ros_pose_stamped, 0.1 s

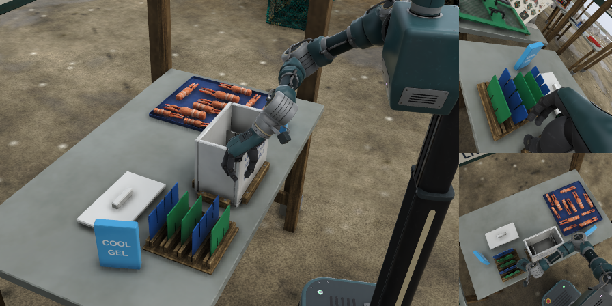R 454 93 207, -1 0 -100, 94 34 -1, 21, tips 15 28 125, 24 64 126, 6 65 125, -10 40 66, -21 39 59. Base. Camera 374 1191 1063, 8 -81 -58, -99 -13 4
pose: {position: {x: 0.4536, y: 0.0930, z: 0.2065}, orientation: {x: -0.574, y: -0.819, z: 0.001, w: 0.005}}
gripper: {position: 0.0208}
thumb: {thumb_x: 0.0152, thumb_y: 0.0285, thumb_z: 0.1245}
index: {index_x: 0.0240, index_y: 0.0637, index_z: 0.1255}
middle: {middle_x: 0.0060, middle_y: 0.0649, middle_z: 0.1255}
ring: {ring_x: -0.0100, ring_y: 0.0402, ring_z: 0.0663}
little: {little_x: -0.0210, little_y: 0.0387, little_z: 0.0592}
base: {forward: 0.0000, left: 0.0000, turn_left: 0.000}

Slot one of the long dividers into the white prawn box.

pose: {position: {x: 0.4831, y: 0.1161, z: 0.1876}, orientation: {x: -0.670, y: -0.742, z: 0.000, w: 0.001}}
gripper: {position: 0.0188}
thumb: {thumb_x: 0.0152, thumb_y: 0.0302, thumb_z: 0.1235}
index: {index_x: 0.0235, index_y: 0.0618, index_z: 0.1250}
middle: {middle_x: 0.0060, middle_y: 0.0621, middle_z: 0.1250}
ring: {ring_x: -0.0102, ring_y: 0.0406, ring_z: 0.0662}
little: {little_x: -0.0207, little_y: 0.0387, little_z: 0.0592}
